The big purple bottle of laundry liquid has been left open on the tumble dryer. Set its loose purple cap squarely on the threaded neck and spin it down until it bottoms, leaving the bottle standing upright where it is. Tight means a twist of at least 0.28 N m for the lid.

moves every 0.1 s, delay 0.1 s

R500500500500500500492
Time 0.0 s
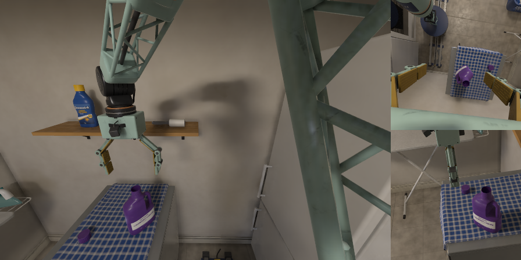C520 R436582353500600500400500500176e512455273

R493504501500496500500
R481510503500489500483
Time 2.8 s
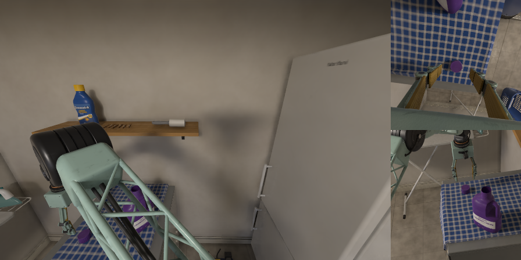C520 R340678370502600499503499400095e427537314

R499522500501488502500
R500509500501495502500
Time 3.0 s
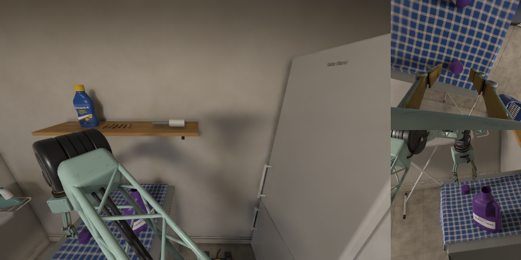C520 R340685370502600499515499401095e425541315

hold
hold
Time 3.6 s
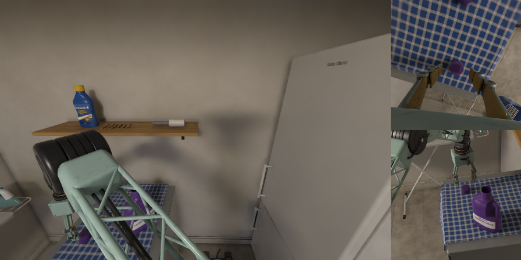C520 R339688370500600500518500402087e425543315

R499535497500500501494
R499530499
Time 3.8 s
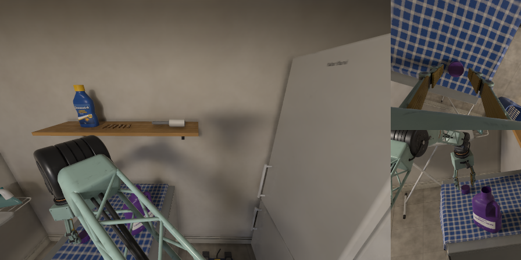C520 R339695369501600499517499402081e423547315

R500521500
R500510500
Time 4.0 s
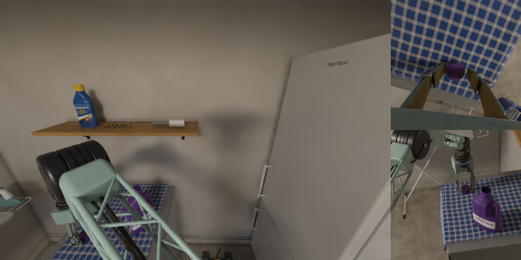C520 R339701369500600499517499402078e422551316

R500503500501500500500
hold
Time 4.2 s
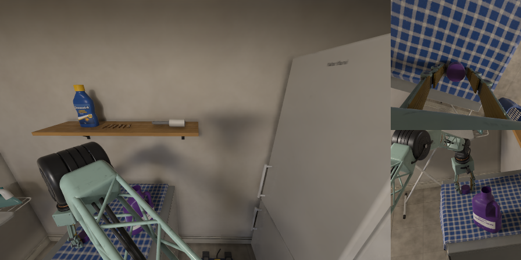C520 R339703369500600500517500402078e421552317

R500500500500500500460
R500500500500500500460
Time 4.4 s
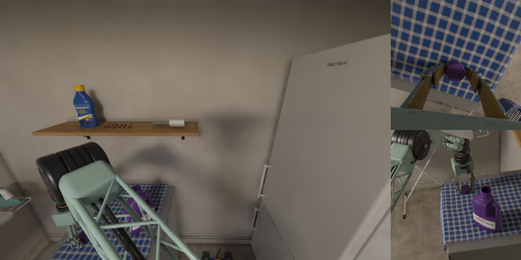C520 R339703369500600500518500402078e421552316

R500500500500500500460
R500500500500500500460
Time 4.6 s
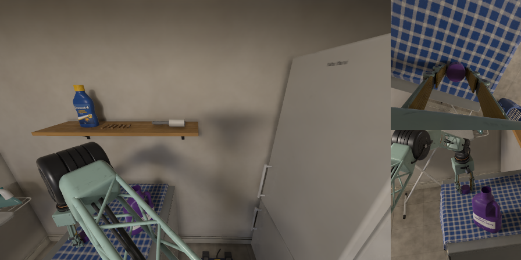C520 R339703369500600500518500402062e421552316

R501499500500500500460
R500500500500500500490
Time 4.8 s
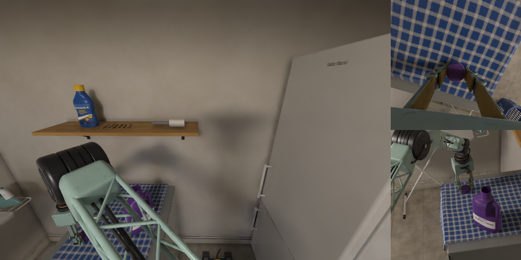C520 R339703369500600500518500402057e421552316

R500499500500500500490
R500497500500500500490
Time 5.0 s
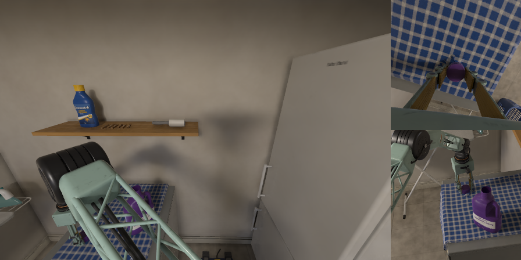C520 R339703369500600500518500402057e421552316

R500492500
R500485500
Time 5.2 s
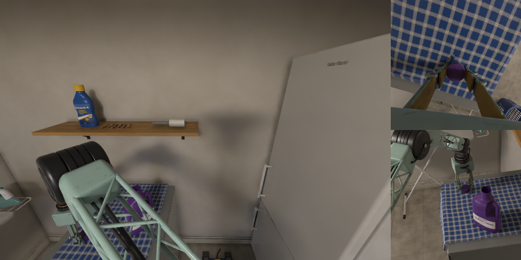C520 R339702369500600500518500402057e421551316

R500480500
R500476500
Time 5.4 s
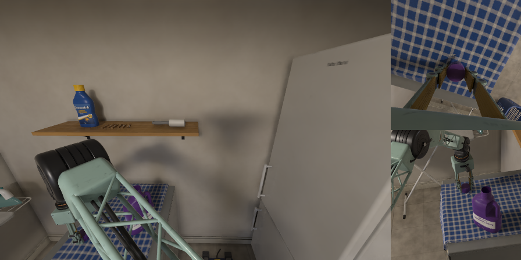C520 R339699369500600500518500402057e422549316

R500477500
R500485500
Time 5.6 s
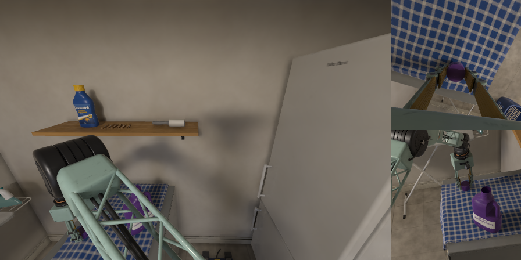C520 R339693369500600500518500402057e423546315

hold
hold
